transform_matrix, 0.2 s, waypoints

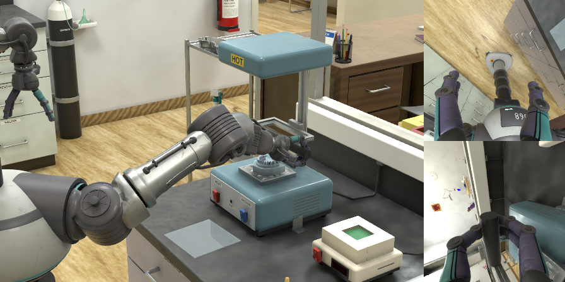R 489 -464 197, 64 -65 -42, -30 30 -91, 8, tips 0 -14 95, 8 6 94, -8 6 94. L 307 92 312, 0 0 -100, 0 -100 0, 83, tips 0 50 96, 8 -49 97, -8 -49 97. Camera -949 -613 806, 90 22 -37, 24 -97 -1
right matrix: -0.712 -0.298 0.636 0.489 -0.702 0.296 -0.648 -0.464 0.005 -0.908 -0.420 0.197; gripper: 0.008; thumb: 0.000 -0.014 0.095; index: 0.008 0.006 0.094; middle: -0.008 0.006 0.094
left matrix: 1.000 0.000 -0.001 0.307 0.000 -1.000 0.001 0.092 -0.001 -0.001 -1.000 0.312; gripper: 0.083; thumb: 0.000 0.050 0.096; index: 0.008 -0.049 0.097; middle: -0.008 -0.049 0.097

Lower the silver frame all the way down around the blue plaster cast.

right matrix: -0.708 -0.301 0.638 0.486 -0.706 0.295 -0.644 -0.460 0.006 -0.907 -0.421 0.150; gripper: 0.000; thumb: 0.000 0.015 0.076; index: 0.008 -0.006 0.088; middle: -0.008 -0.006 0.088
left matrix: 1.000 0.000 0.000 0.307 0.000 -1.000 0.000 0.093 0.000 0.000 -1.000 0.312
